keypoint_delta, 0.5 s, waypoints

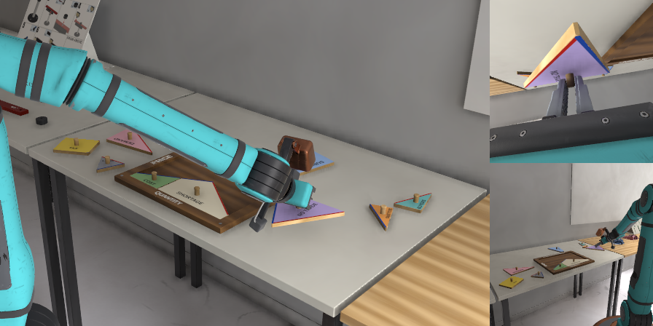R 123 684 1262, 37 61 70, -88 -1 47, 13. Base. Camera 776, 1 43 90, 100 -1 0

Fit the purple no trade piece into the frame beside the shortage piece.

R417482613547519404587520410 B500500500
